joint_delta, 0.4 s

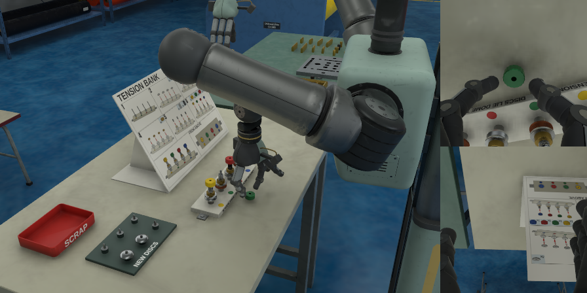R joints -26 147 27 84 -82 50 25, 529 -400 304, 0 0 -100, 0 100 0, 126, tips 0 -75 145, 23 74 147, 0 74 147, -23 74 147. L joints 113 11 -110 128 -62 9 87, 340 9 35, -2 -3 -100, 48 88 -3, 33, tips 0 26 145, 23 -100 132, 0 -24 147, -23 -97 134. Torso joints 670. Base. Camera 89 1028 701, 27 -84 -46, -95 -30 -1

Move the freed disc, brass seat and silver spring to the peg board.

R499499500500501499501500 L575533542480482610380504t500502500i500499499m500498500r500495495 T501 B500500500
